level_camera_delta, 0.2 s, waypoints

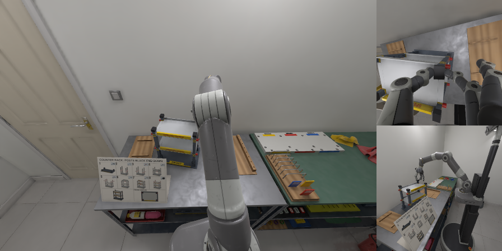R 78 540 751, -21 96 18, 95 24 -18, 22, tips 0 -24 176, 30 95 176, 0 22 178, -30 95 176. Base. Camera 906, 0 64 77, 100 0 0

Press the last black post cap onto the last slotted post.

R493502496508503483485t500506498i500500500m500488496r500500500 B500500500
